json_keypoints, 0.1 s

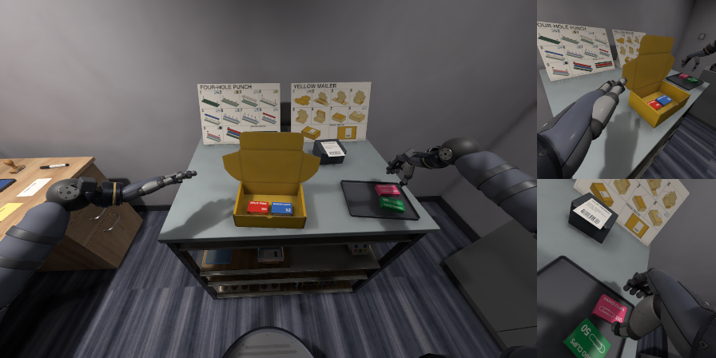R 600 -493 948, 0 0 -100, 100 -6 0, 60, tips 15 9 124, 21 84 126, 4 85 125, -13 85 122, -27 86 109. L 467 244 996, -17 -70 -70, -92 37 -15, 29, tips 56 -104 74, 27 -143 97, 4 -154 102, -17 -145 97, -40 -123 85. Base. Head -2 44. Camera 132 -3 1410, 72 -2 -69, -3 -100 0
{"right": {"points": [600.2, -493.0, 1067.7, 560.3, -490.1, 947.7, 640.5, -495.2, 947.8], "thumb": [14.9, 8.9, 124.2], "index": [21.0, 83.9, 125.6], "middle": [3.6, 84.6, 125.5], "ring": [-12.9, 85.0, 121.8], "little": [-27.0, 86.4, 109.0]}, "left": {"points": [487.9, 327.4, 1080.0, 445.0, 253.0, 992.7, 490.0, 234.6, 1000.0], "thumb": [55.7, -104.2, 73.9], "index": [26.7, -143.2, 96.8], "middle": [4.2, -153.5, 102.1], "ring": [-17.3, -144.9, 96.9], "little": [-40.3, -122.6, 85.3]}, "base": [0.0, 0.0, 0.000], "head": [-0.034, 0.768]}

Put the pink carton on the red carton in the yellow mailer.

{"right": {"points": [600.3, -491.9, 1043.2, 560.1, -489.0, 923.2, 640.6, -494.1, 923.3], "thumb": [14.9, 9.0, 124.2], "middle": [3.6, 84.8, 125.5], "ring": [-12.8, 85.2, 121.8], "little": [-27.1, 86.5, 109.0]}, "left": {"points": [487.8, 327.4, 1080.0, 445.1, 252.9, 992.8, 489.6, 234.7, 1000.1], "thumb": [55.0, -103.8, 74.4], "index": [26.7, -142.8, 96.5], "middle": [3.9, -152.9, 102.2], "ring": [-17.3, -145.1, 96.7], "little": [-40.4, -123.1, 84.7]}, "base": [0.1, 0.0, 0.000]}
